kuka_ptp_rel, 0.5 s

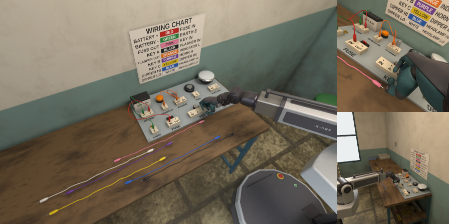R joints -32 82 69 -1 -42 25, 607 376 67, -5 26 -96, 98 20 1, 4, tips 18 31 104, 18 64 105, 7 36 87, -8 31 78, -18 32 70. Torso joints 634. Base. Camera 80 807 841, 61 -23 -76, -39 -92 -3

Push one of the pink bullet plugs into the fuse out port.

PTP_REL {A1 0.46, A2 -4.81, A3 -17.4, A4 -1.50, A5 6.39, A6 7.72}
GRIP(3.7)
